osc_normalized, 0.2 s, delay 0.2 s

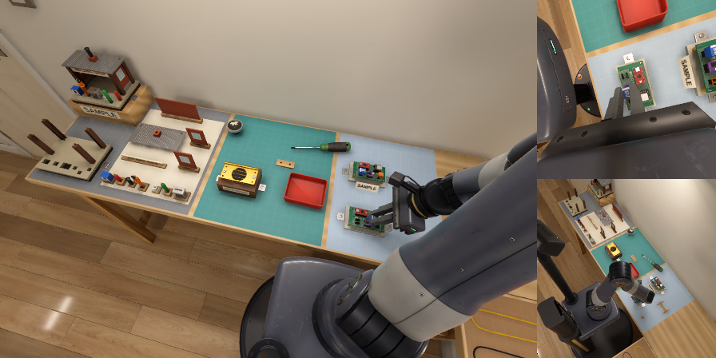R 314 -49 81, 0 42 -91, 100 1 1, 14. Base. Head 14 60. Camera 6 169 706, 49 12 -86, 24 -97 0

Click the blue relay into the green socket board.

[-0.003, 0.043, -0.001, -0.027, -0.006, -0.014, 1.00, 0.000, 0.000, 0.000, 0.000, 0.000]
